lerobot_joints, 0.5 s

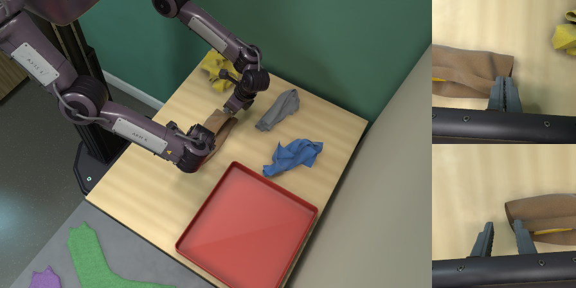R joints 39 2 -34 33 -79 -61 96, 448 -95 868, -30 0 -96, 0 100 0, 30. L joints 24 -4 6 49 -41 -95 40, 460 148 869, -37 -7 -93, -2 100 -7, 2. Torso joints 947. Base. Camera 799 -510 1957, -24 42 -88, 85 53 2
{"right_j1.pos": 39.3, "right_j2.pos": 2.4, "right_j3.pos": -33.9, "right_j4.pos": 33.1, "right_j5.pos": -78.9, "right_j6.pos": -60.7, "right_j7.pos": 96.3, "right_grip.pos": 28, "left_j1.pos": 24.1, "left_j2.pos": -4.4, "left_j3.pos": 6.1, "left_j4.pos": 48.5, "left_j5.pos": -41.3, "left_j6.pos": -95.3, "left_j7.pos": 39.7, "left_grip.pos": 2, "t1.pos": 946.9, "forward.pos": 0.0, "left.pos": 0.0, "turn_left.pos": 0.0}

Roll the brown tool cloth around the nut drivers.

{"right_j1.pos": 32.5, "right_j2.pos": 7.8, "right_j3.pos": -35.1, "right_j4.pos": 51.4, "right_j5.pos": -79.7, "right_j6.pos": -62.0, "right_j7.pos": 102.2, "right_grip.pos": 28, "left_j1.pos": 24.1, "left_j2.pos": -4.4, "left_j3.pos": 6.1, "left_j4.pos": 48.5, "left_j5.pos": -41.3, "left_j6.pos": -95.2, "left_j7.pos": 39.7, "left_grip.pos": 0, "t1.pos": 946.9, "forward.pos": -0.1, "left.pos": -0.1, "turn_left.pos": 0.0}
